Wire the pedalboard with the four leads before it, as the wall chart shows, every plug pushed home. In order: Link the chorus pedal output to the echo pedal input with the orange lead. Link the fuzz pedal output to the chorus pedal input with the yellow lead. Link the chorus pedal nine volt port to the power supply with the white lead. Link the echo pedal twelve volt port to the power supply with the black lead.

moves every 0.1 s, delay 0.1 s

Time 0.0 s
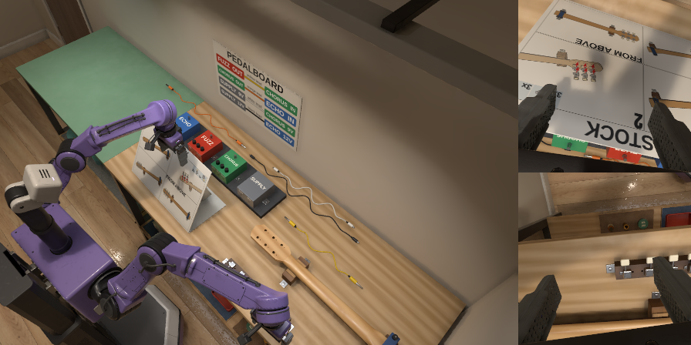C553 R507788322500600500424500566094e432741360 L421774470500600500425500566094e345748450

hold
R500498500 L500498500
R500495500e500495500 L500494500e500495500
R500489500e500489500 L500489500e500488500
R499482500e500481501 L500483500e499480500
R499476500e500477500 L499477500e500477500
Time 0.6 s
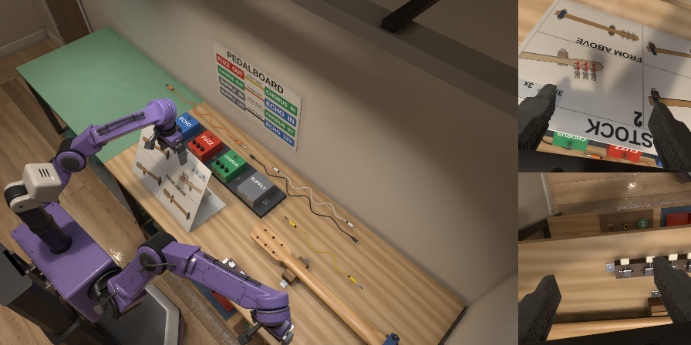C553 R507786322500600500424500566094e432739360 L421772470500600500424500566094e345746450

R499471500e499475499 L499471500e502477500
R500469500e499474497 L500468500e504479500
R500471500e500474498 L500471500e503478500
R500474500e500475499 L500474500e501476500
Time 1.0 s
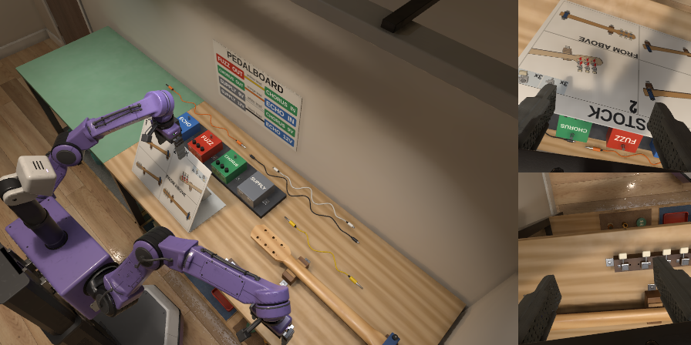C553 R506776322500600500425500566094e432731360 L421763470500600500425500566094e345738450

R500475500e500475500 L500476500e500475500
R500474500e500475500 L500474500e500475500
R500473500e500474500 L500474500e501475500
R499475500e500475501 L500475500e500474500
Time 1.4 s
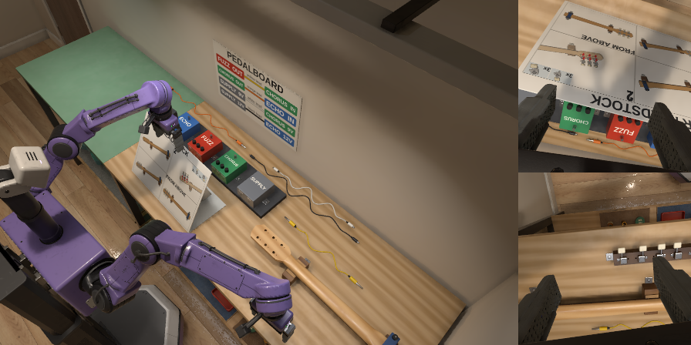C553 R507767322500600500424500566094e432721359 L421753470500600500424500566094e346730450

R499475500e500475500 L500475500e500474500
R500475500e500475500 L500474500e500475500
R500475500e500475500 L499475500e499474500
R500476500e500475500 L500476500e500475500
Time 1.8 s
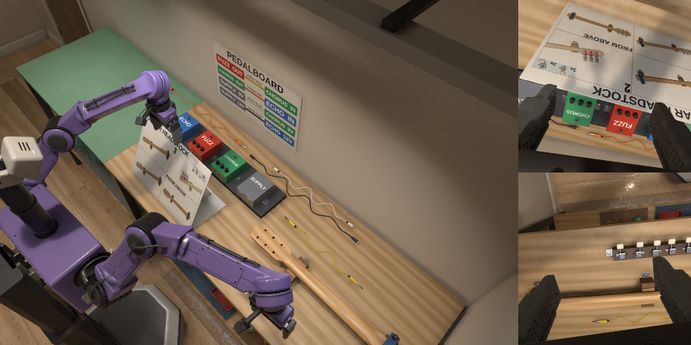C553 R506758322500600500424500566094e432712359 L421744470500600500424500566094e346721450

R499476500e500475500 L500476501e499474500
R500474500e500474500 L500474500e500475500
R500473500e500474500 L500474500e500474500
R500474500e500474500 L499474500e500474500
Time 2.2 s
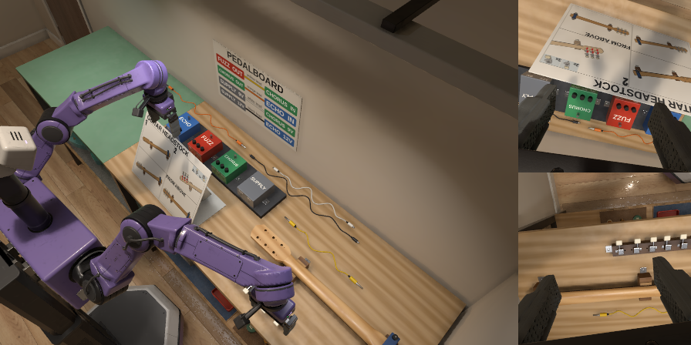C553 R506749322500600500424500566094e432703359 L421735470500600500424500566094e346712450

R499475500e500475500 L499475500e500474500
R499476500e500475500 L500475500e500475500
R500476500e500475501 L500477500e499474500
R500480500e501476502 L500480500e497472500
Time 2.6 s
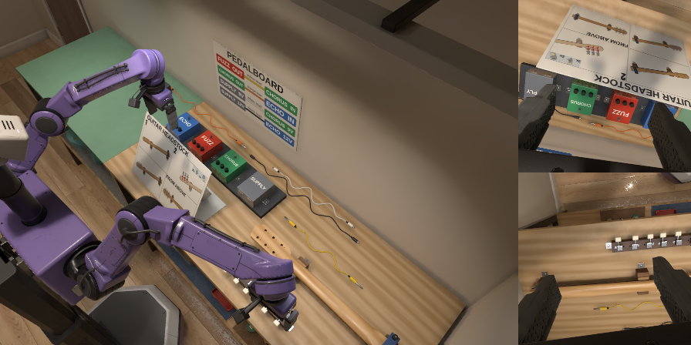C553 R506740322500600500424500566094e432694359 L421726470500600500424500566094e346702450

R500485500e501481503 L499486500e496476500
Re500489502 L500491501e497486500
hold
hold
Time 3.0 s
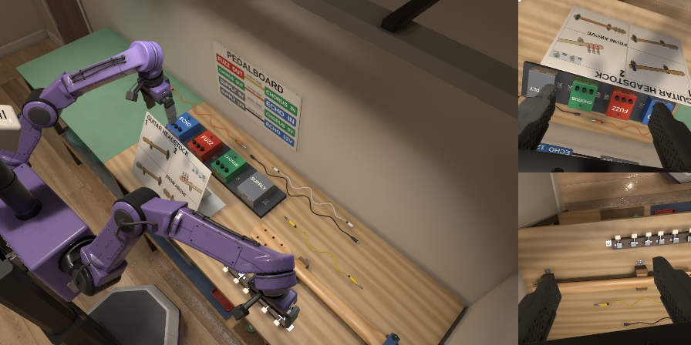C553 R506734322500600500424500566094e432687360 L421720470500600500425500566094e345694450

hold
hold
hold
hold
Le499501505
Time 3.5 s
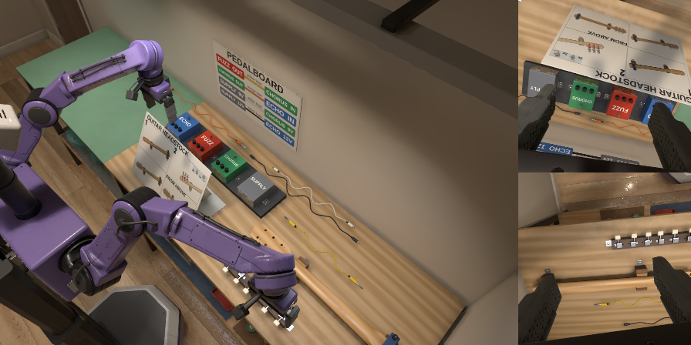C553 R506734322500600500424500566094e432687360 L421720470500600500424500566094e345694450

hold
L499500500e498503511
Le499503509
hold
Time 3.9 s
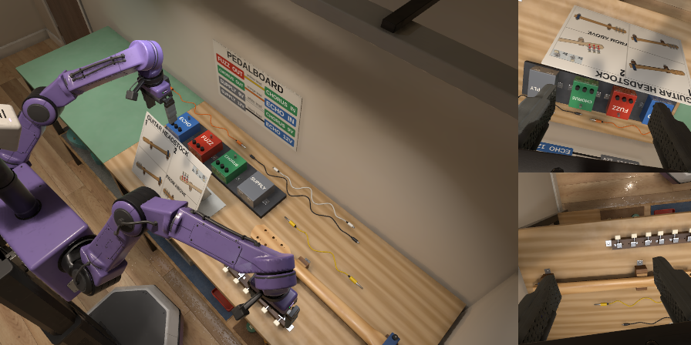C553 R506734322500600500424500566094e432687360 L421720470500600500425500566094e345694452

hold
R500499500
hold
hold
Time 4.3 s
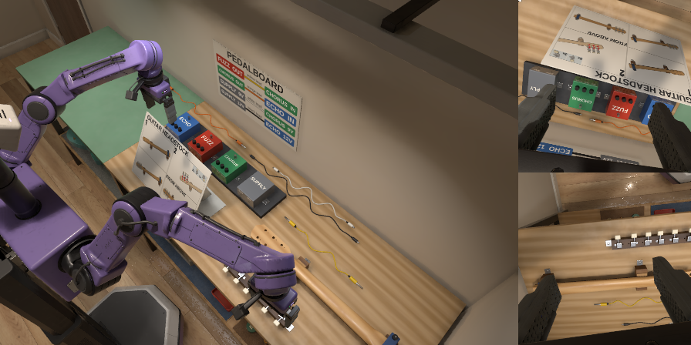C553 R506734322500600500424500566094e432687360 L421720470500600500424500566094e344695454

hold
B500500503
B500500513
B500500528
R499499502 L499500502 B500500544
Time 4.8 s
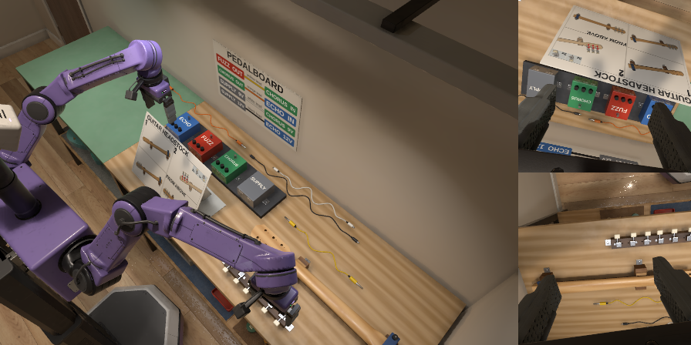C553 R507734324500600500424500565094e432687361 L420720471500600500424500565094e343695454

R499499504 B500500558
L498500504 B500500568
R499499503 B500500573
R499499501 B500500574
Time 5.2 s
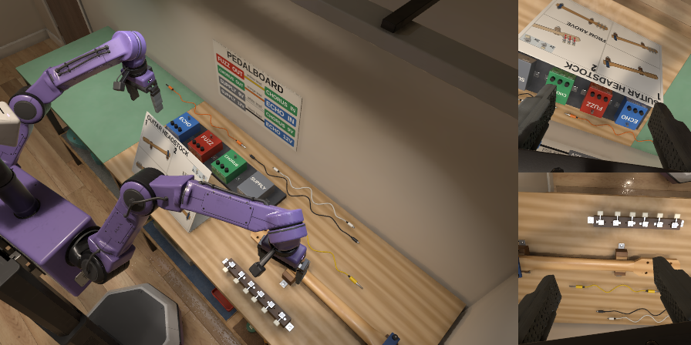C553 R513734352500600500415500552094e433687376 L404720484500600500415500552094e331695454

L499499499 B500500573
B500500568
B500500559
L500500499 B500500546
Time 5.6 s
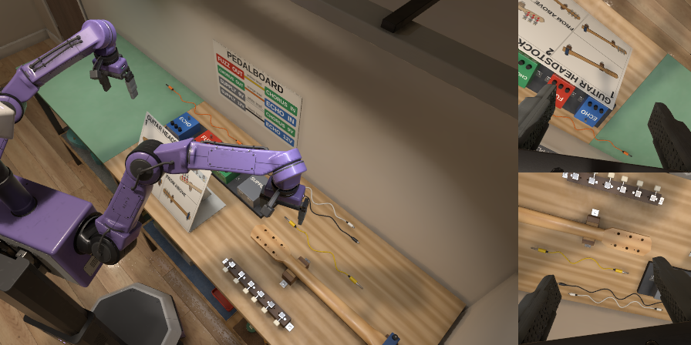C553 R514734390500600500406500533094e431687397 L380720496500600500406500533094e315695452

B500500531
R501500497 B500500514
R502501496 L503499498 B505500499
B514500486
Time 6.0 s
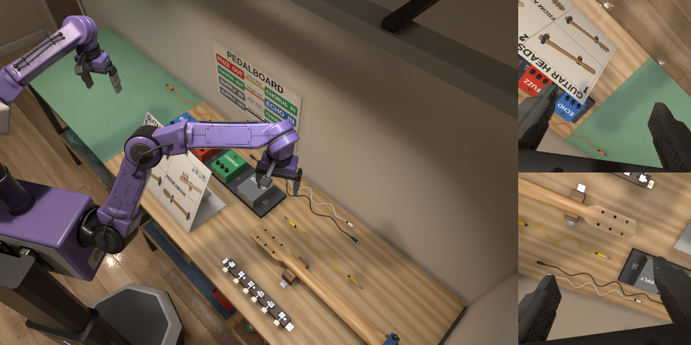C553 R512733408500600500403500524094e428687407 L368720500500600500403500524094e308695450

B526499475
R502501503 L502503505 B538499464
B549498456
B557497448
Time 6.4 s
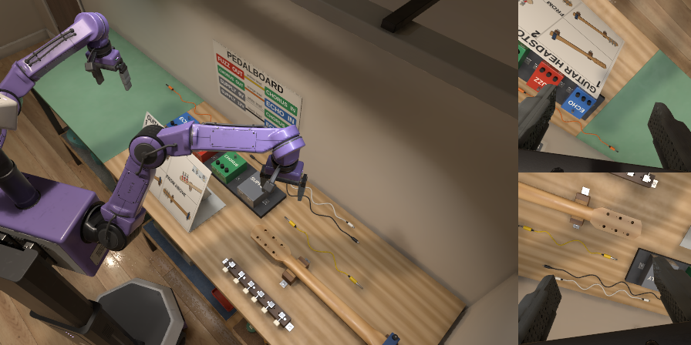C553 R516733403500600500405500530094e433687410 L379719505500600501405500530094e316695461

L503501502 B563497442
R501501498 B567496440
R501501498 L502499498 B569496438
B568496438
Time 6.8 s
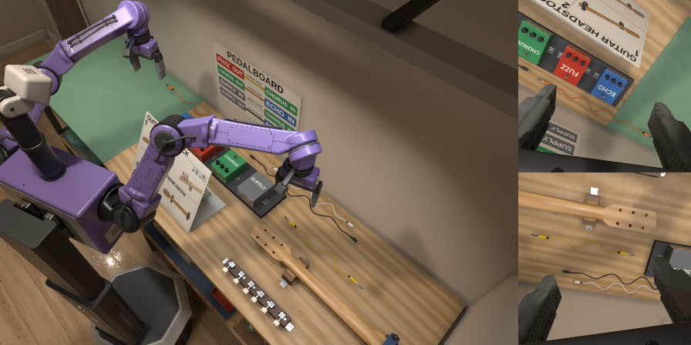C553 R526733399500600500411500545094e445687417 L407720522500600500411500545094e337695486

B564497443
B558497447
B551498453
R498499497 B541498462
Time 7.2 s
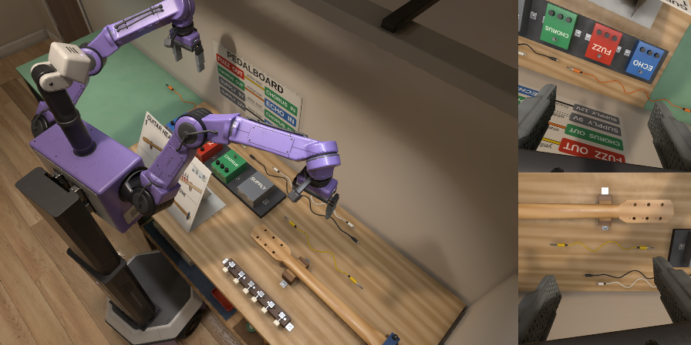C553 R536734392500600500419500559094e459687423 L440720533500600500420500559094e365695509

B530499473
B518499485
R497498500 L495498499
hold
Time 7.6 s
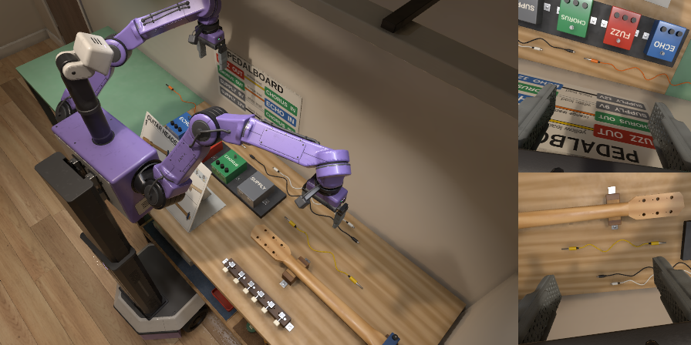C553 R541734387500600500425500566094e466687425 L457720536500600500425500566094e380695519

hold
hold
hold
hold
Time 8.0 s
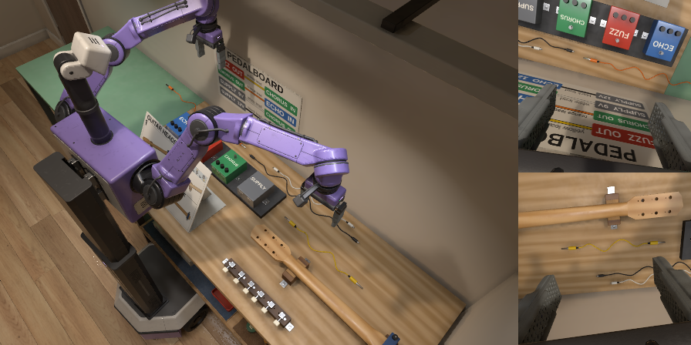C553 R540733387500600500425500566094e466687425 L455720536500600500425500566094e379695519

hold
hold
hold
R495505511500505500494 L496505495498505500496
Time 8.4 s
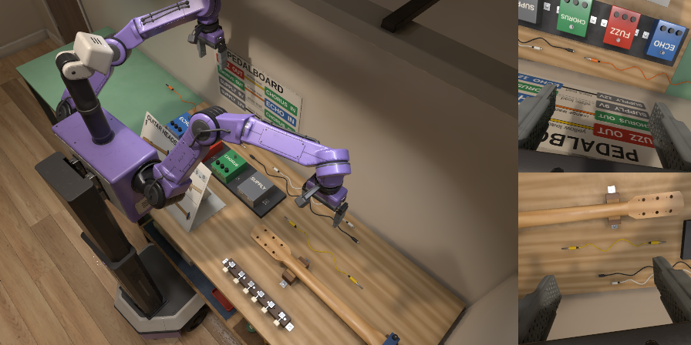C553 R541734387500600500425500566094e466687425 L456720536500600500425500566094e379695519

R492512524500510500485 L494511491496510500490
R488520540500516500500 L490517486494516500500
R484522548500519500491 L487520485493519500495
R482524553500521500500e480505545 L485522483493521500500
